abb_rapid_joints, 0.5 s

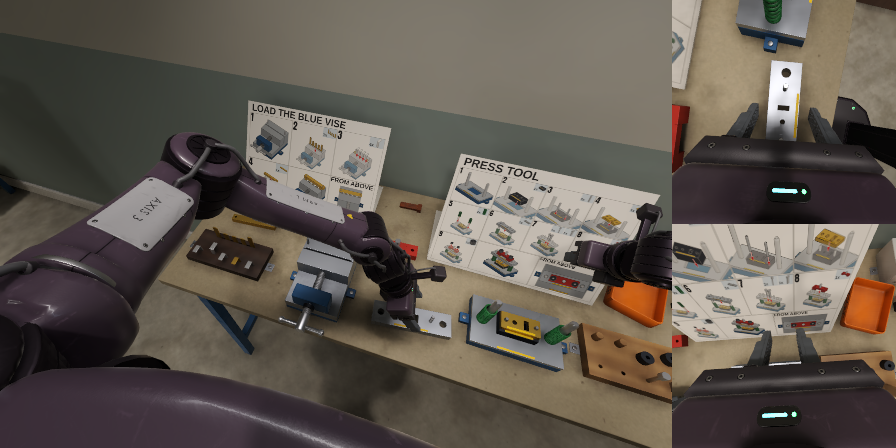R joints 34 56 -36 87 -53 -33 -92, 616 -361 1043, 54 0 -84, 0 -100 0, 35. L joints 74 17 -117 83 -30 -2 -110, 451 -63 918, 5 -46 -88, -99 -11 0, 72. Torso joints 914. Base. Camera 128 21 1617, 57 20 -80, 32 -95 0
T_ROB_R: MoveAbsJ [34.1,55.5,-36.2,87.0,-53.4,-32.7,-92.0], vmax, fine, tool0;
T_ROB_R: g_MoveTo 34.9;
T_ROB_L: MoveAbsJ [74.3,16.8,-117.1,82.9,-30.2,-2.3,-110.4], vmax, fine, tool0;
T_ROB_L: g_MoveTo 71.9;
Set_torso [914.0];
Set_base [0.0,0.0,0.0];

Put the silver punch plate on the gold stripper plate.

T_ROB_L: MoveAbsJ [69.0,13.3,-119.1,74.6,-26.4,-0.7,-113.7], vmax, fine, tool0;
Set_base [0.0,-0.2,0.0];
